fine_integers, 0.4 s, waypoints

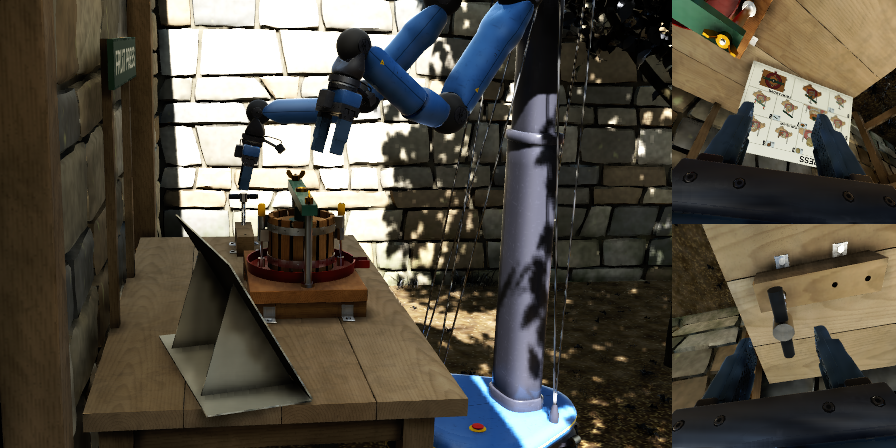R 621 -419 186, 20 -3 -98, 19 98 1, 62. L 625 390 403, 28 11 -95, -26 96 4, 62. Base. Camera 1209 2138 642, -32 -92 -21, -95 32 2
62077,-41873,18621,2742,29241,-203,6156,62497,38967,40313,-3692,28137,1082,6156,0,0,0

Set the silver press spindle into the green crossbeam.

62090,-41771,14988,2730,29172,-275,5056,62524,38975,40299,-3692,28140,1081,6156,-10,-4,0
